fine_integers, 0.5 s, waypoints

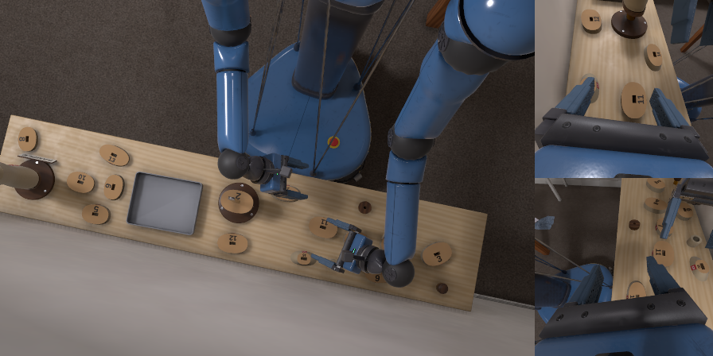R 323 54 100, -12 77 -62, 95 28 16, 74. L 449 165 72, -6 -77 -64, -100 8 0, 94. Base. Camera 451 1 1389, -8 -3 -100, -33 94 0
32335,5366,9983,-13614,-19696,-8343,7354,44894,16451,7182,16216,-17551,7554,9400,0,0,0

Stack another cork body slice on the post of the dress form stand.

32262,5430,9996,-13622,-19713,-8336,7354,44824,16505,7213,16207,-17547,7576,9400,513,12483,2849
